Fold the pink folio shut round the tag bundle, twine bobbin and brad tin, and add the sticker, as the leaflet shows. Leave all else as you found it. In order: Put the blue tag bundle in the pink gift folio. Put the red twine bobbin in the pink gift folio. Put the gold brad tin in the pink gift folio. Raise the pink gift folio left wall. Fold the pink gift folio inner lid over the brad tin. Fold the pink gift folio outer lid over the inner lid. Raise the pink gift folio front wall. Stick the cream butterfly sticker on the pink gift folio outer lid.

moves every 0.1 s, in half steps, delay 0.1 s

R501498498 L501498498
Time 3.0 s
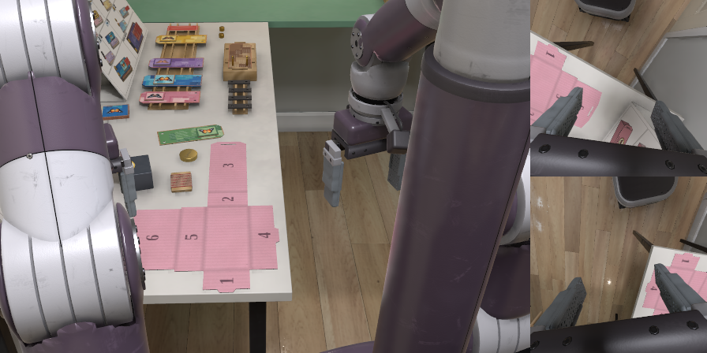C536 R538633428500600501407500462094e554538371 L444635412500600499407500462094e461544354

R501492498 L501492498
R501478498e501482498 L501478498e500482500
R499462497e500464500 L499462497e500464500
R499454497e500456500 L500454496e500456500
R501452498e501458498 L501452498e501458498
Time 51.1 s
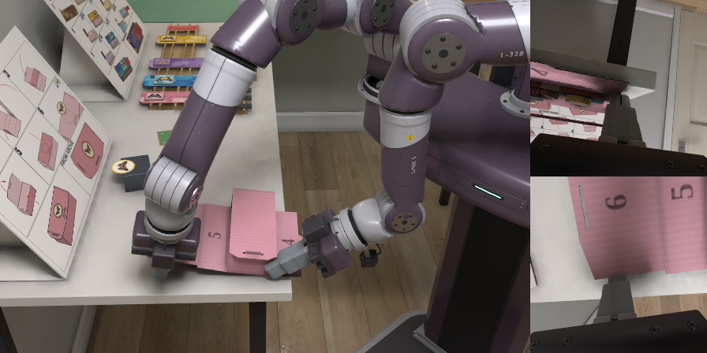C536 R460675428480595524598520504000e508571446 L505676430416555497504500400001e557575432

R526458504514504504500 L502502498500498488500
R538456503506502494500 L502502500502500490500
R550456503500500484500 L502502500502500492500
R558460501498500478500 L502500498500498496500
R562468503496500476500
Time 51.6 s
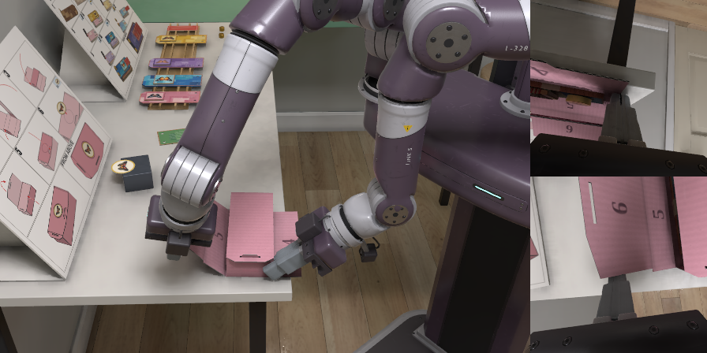C536 R467664429479591536598520505000e514564445 L505677430423564498503501400001e557571431

R564476503494498474500
R566484503492498474500
R562492503488500474500
R550500507484502474500
R534508513480504474500
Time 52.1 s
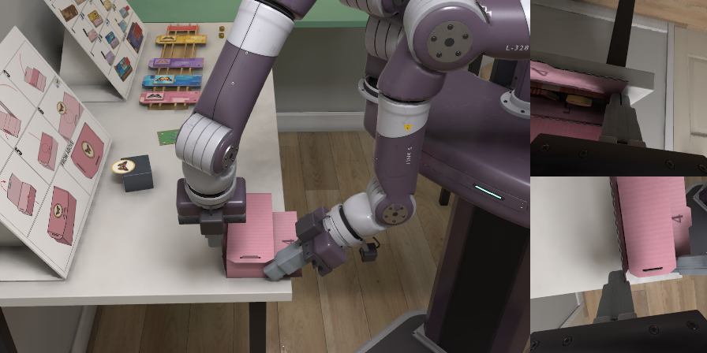C536 R484658429499596528600499505000e518555449 L505677430423564498504500400000e557571431

R517524536477504472500
R495536552473504472500
R491534548476506474500
R497524534478506478500
R502516520488502484500
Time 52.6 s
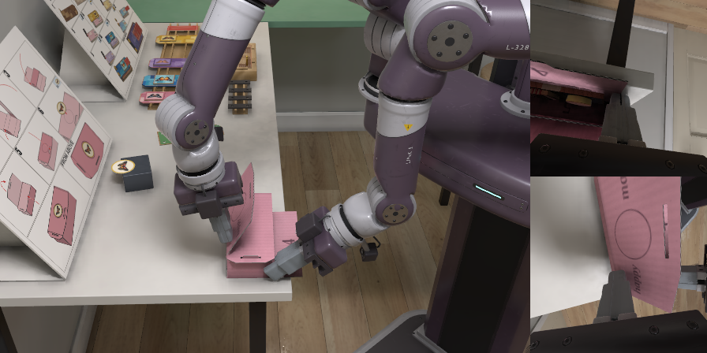C536 R486664438522597507597477504000e509555460 L505677430423564497504500400000e557571431

R506512512496500488500
R508514506
R508514504502500498500
R506510502
hold
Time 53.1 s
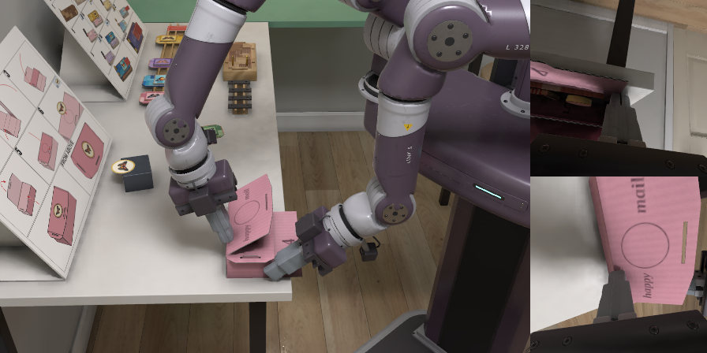C536 R487667440531595501595469505000e505558462 L505677430424564497504500400000e557571431

hold
hold
L500498500500498502513
R502506502
R502510502 L504498500498500500500
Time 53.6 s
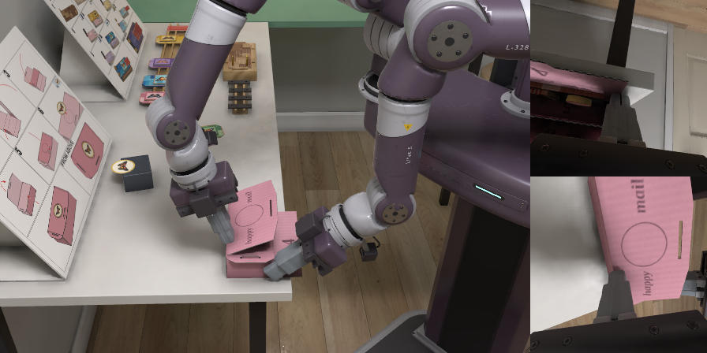C536 R487667440531595501595469504000e505558462 L505677430423564497504500400000e557571431

L524492502498500498500
L546486505500502496500
L564488517500514490500
L575500533500528486500
L563524547500532488500
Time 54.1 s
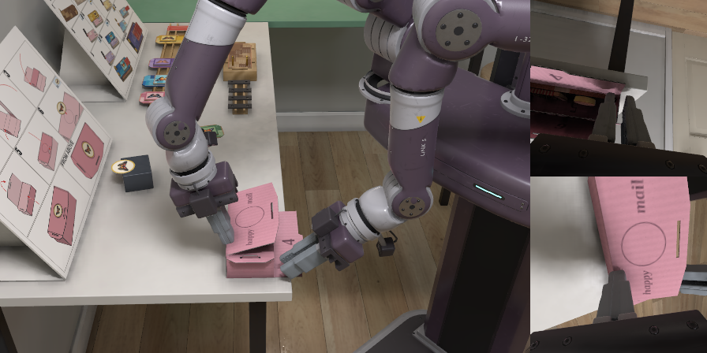C536 R487667440532595501595468505000e505558462 L514675432426567500500500400013e560567431

L541546553500528492500
L517550546500518496500
L499542530
L484520514
L478500504
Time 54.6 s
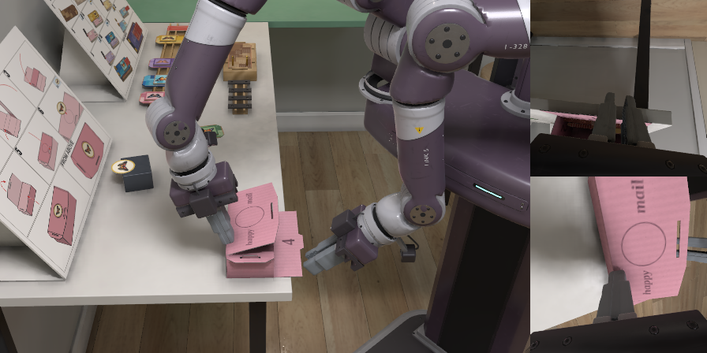C536 R487667440531595501595468505000e505558462 L522685443432572513480500402013e558575435

L484488502
L494480502
L498476500
L494472500
L490470498
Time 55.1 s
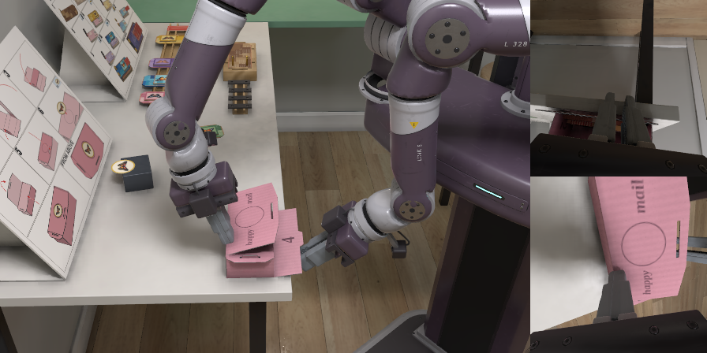C536 R487667440531595501595469505000e505558462 L519683443432572514480500402013e559572435

L486468496
L484472496
L480476496
L476482496
R506508502500500502500 L476488498
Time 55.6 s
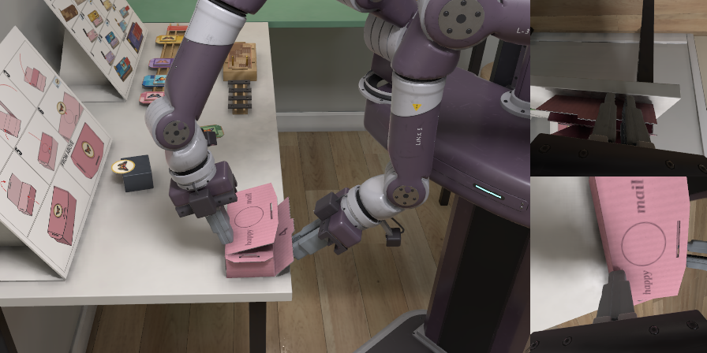C536 R486667440531595501595469504000e505558462 L515676443432572514480500402013e561565434

R514506502500500514500 L478496498
R522502504500500526500 L482502498
R526504504501498532500 L492506498
R524506504501498530500 L494510500
R518508504500500522500 L500510500
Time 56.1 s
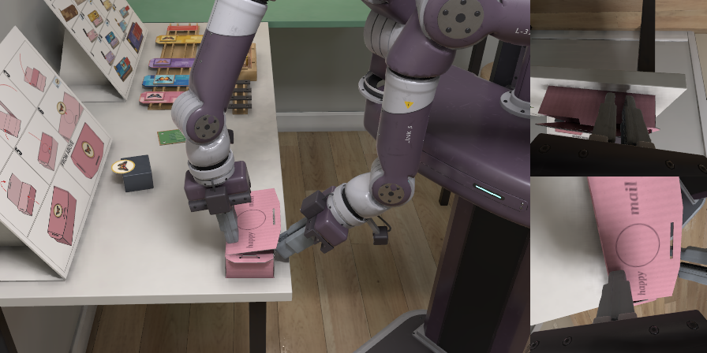C536 R488667440518598500598482504000e511552462 L510675443432572514480500402013e560565433

R510510502500500514500 L504508500
R506510502500498510500 L508504502
R502512502500498506500 L508502502
R500512502 L506498500
R498514502502500500500
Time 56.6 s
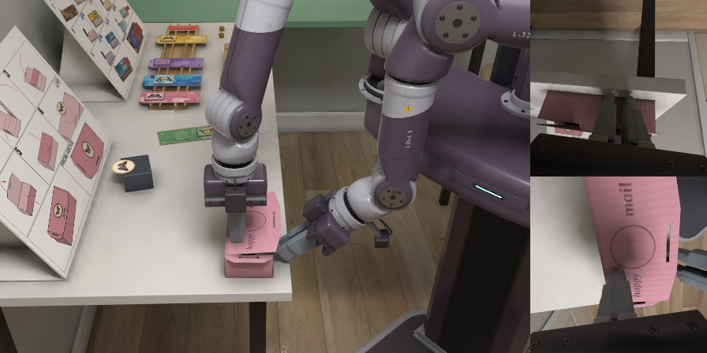C536 R490667440499600499600501505000e516549461 L511677443432572514480500402013e559567433

hold
hold
L500500500
hold
R500514502500500502500
hold
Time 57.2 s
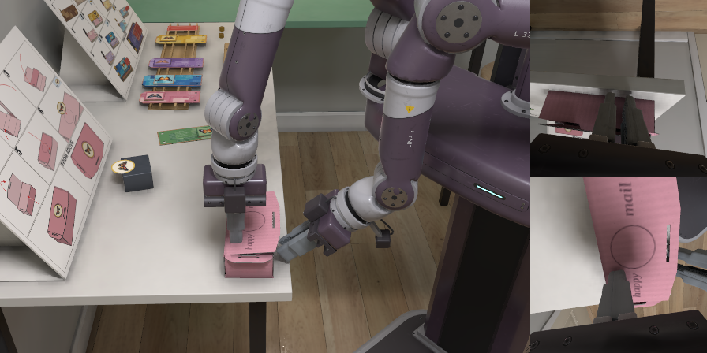C536 R490667440499600500600501505000e516549461 L511677443432572514480500402013e559567433

hold
L498500502
hold
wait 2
R498514502
R496514500
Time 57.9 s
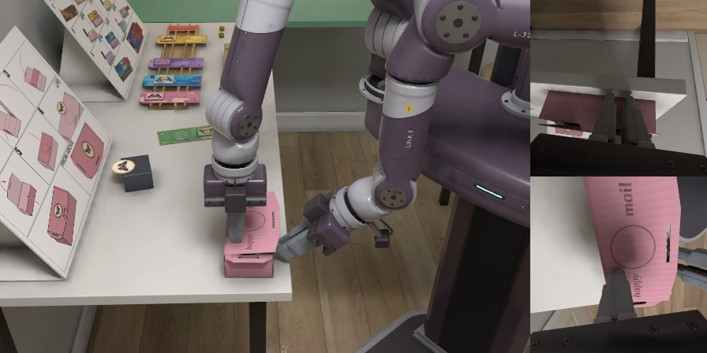C536 R490667440498600499600502504000e516549461 L511677443432572514480500402013e559567434

R494514500
R492512500
hold
hold
hold
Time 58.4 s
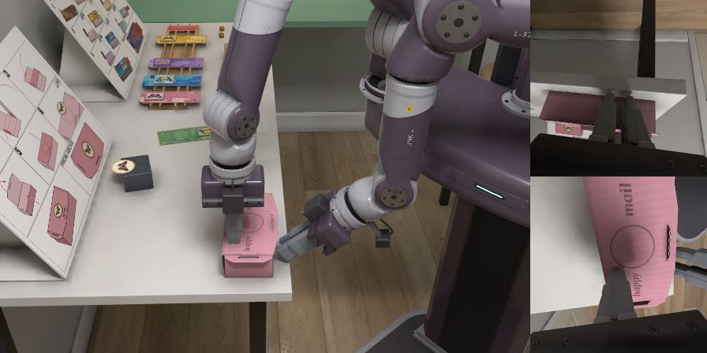C536 R489668441498600500600502504000e515549461 L511677443432572514480500402013e559567434

R500488502500504500540 L524480496494508504500
R500462504500510500540 L548456489484516508500
R498442506500532500540 L544430477466532519500
R496434510500552500540 L529414465450548527500
R494438510500558498534 L519412462448552527500
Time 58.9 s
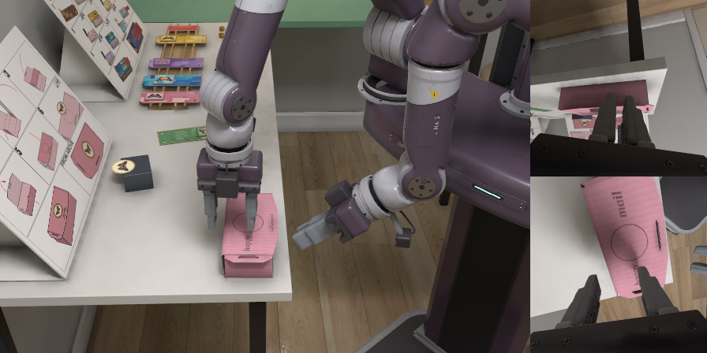C536 R488659442499600500599501487066e519545464 L518666439427567514464480409013e565559431

R492448508502554498500 L513422466452548525500
R494470504502534498500 L508452478470528517500
R500490502 L504484492490510506500
hold
hold
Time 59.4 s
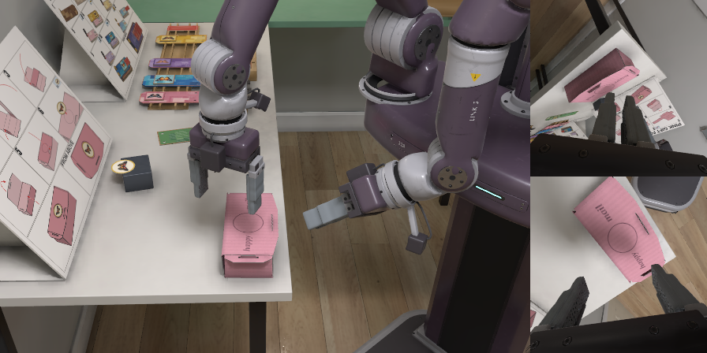C536 R487650443500600500590500457086e522539469 L521652433422560518446451432013e574549423

R502498500 L502498500
hold
hold
L504498500
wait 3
B501499496
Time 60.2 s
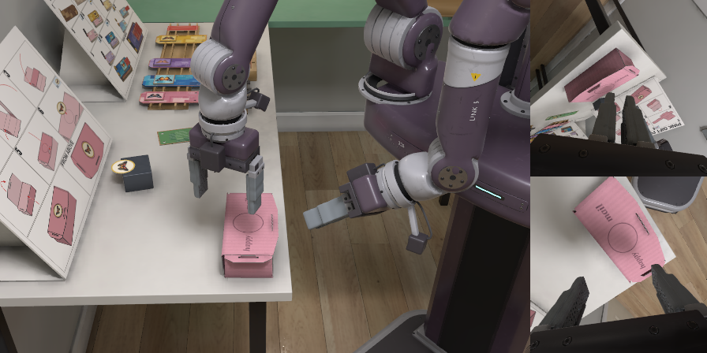C536 R487650443500600500590500457086e522539469 L521652433422560518446451432013e574548423

B503495483
B505490466
B507485452
B508482442
B509481437
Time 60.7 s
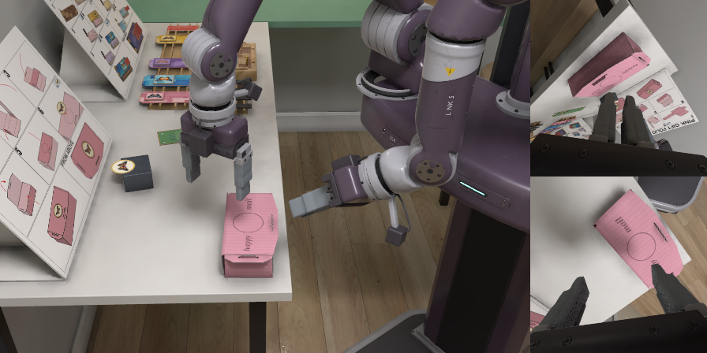C536 R482650452500600501587500451086e518539478 L516652440424560524441451435013e566549428

B509481438
B508483445
B506487457
B504492473
R505498496501500502500
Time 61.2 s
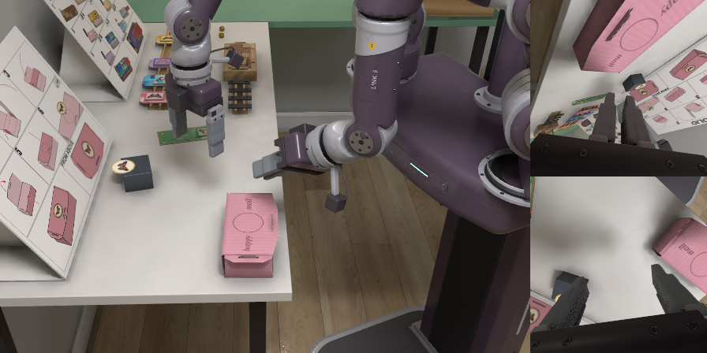C536 R471650487501600500573499432086e512539501 L500652467432561541428451451013e548548441

hold
hold
hold
hold
R465514508500518500500
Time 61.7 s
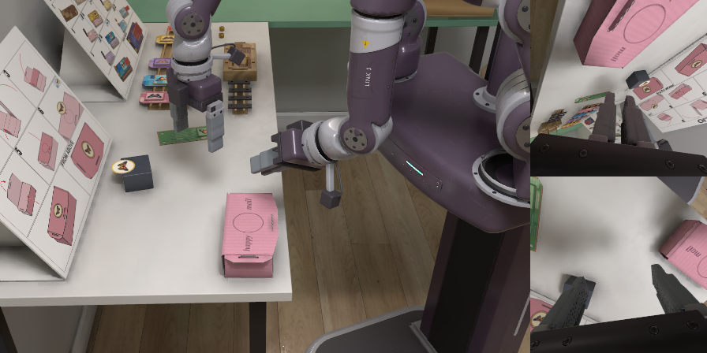C536 R471650489500600500572500430086e512539502 L500652469432560542427451452013e547549442

R427530515500538500500
R406540521500548500500
R398542524501552502500
R404540522501550502500
R418532519501544504500
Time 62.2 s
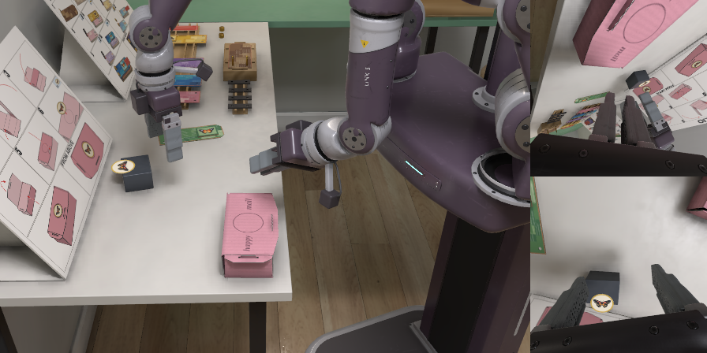C536 R454657493501600500550499413086e498551504 L500652469432560542427451452013e547549442

R451518511501526504500
L504498499
R499496498499502503500
hold
R502498499
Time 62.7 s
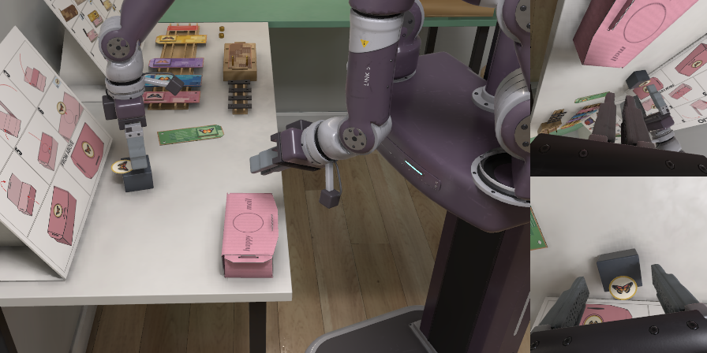C536 R440663496501600500526500403086e491560505 L500652469432560542427451452013e547548442

R502502499
R501520497
R501540497501498502500
R504550499
R504546499
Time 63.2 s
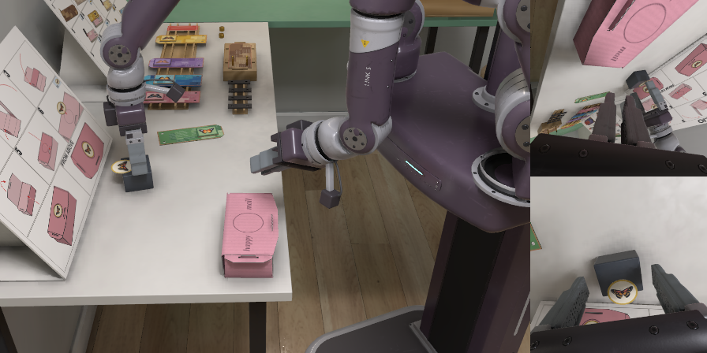C536 R440668496500600500526500403086e489563505 L500652469432560542427451452013e547548442

R502526499500500500500
R502506499
hold
R504498499500500500463
R502498499
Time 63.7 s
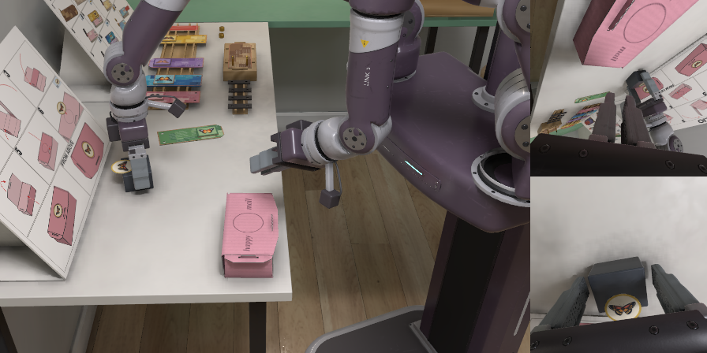C536 R440674496500600500526500404086e487567504 L500652469432560542427451452013e547548442

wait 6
R500496500
hold
hold
R500486500
R500476500500494500500
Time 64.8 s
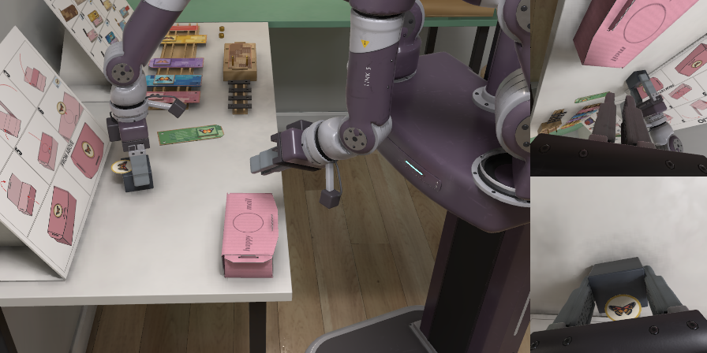C536 R440675496500600500526500404064e487567504 L500652469432560542427451452013e547548442

R497474499499464503500
R499482498499434503500
R500482500501420502500
R497482499501418502500 L497500499499502503523
R499486498500418500500 L470502504489518512500
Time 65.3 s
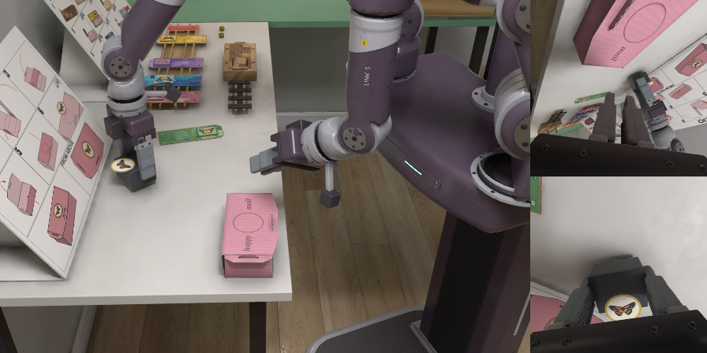C536 R439671496500600500570500429064e488565505 L500652469432560542427451452014e547548442

R499490498500418500500 L443504512481534524500
R499492498498418501500 L426506513477542531500
R500494500498418501500 L420506514474546535500
R500494500498418501500 L420506514472548535500
R500494500500416500500 L422508515474546535500
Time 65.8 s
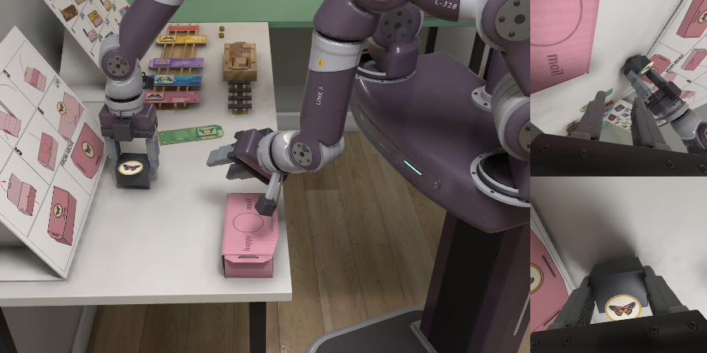C536 R438671496500600500600500492064e488566505 L483654473434554553430430484036e538556439

R499494498501416502500 L424512514475544532500
R499494498498424501500 L427516511477540530500
R502498499498454501500 L433518509480534526500
R504504501 L439522509483530525500
R504504499500498500500 L444522509485528522500
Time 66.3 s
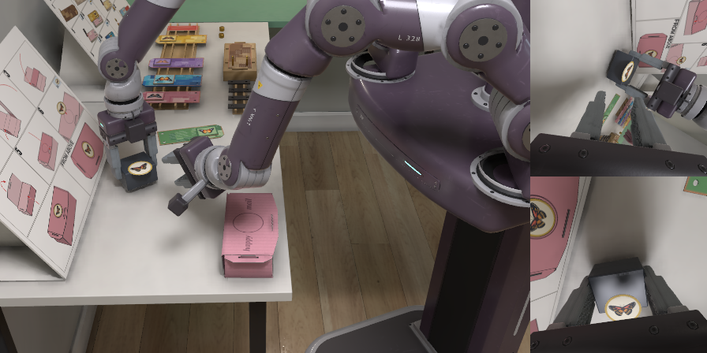C536 R438673496500600500582500557064e488567505 L461660477445549567457414528036e527568435

R504500499 L450520507485524518500
R504496499 L472512504491514512500
L494502500
L502496499
hold
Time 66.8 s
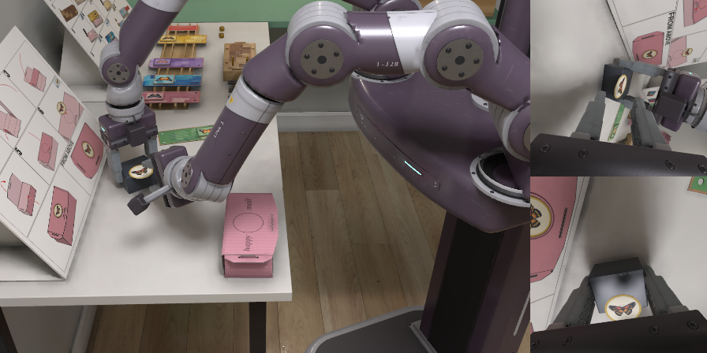C536 R438674496500600500582500557064e487568504 L452664479450549572472413540036e521579434

hold
hold
R504496499 L494510513500498500500
R504500499 L484522527
R504504499 L481524530500498500500
R504508499 L480520528501496502500
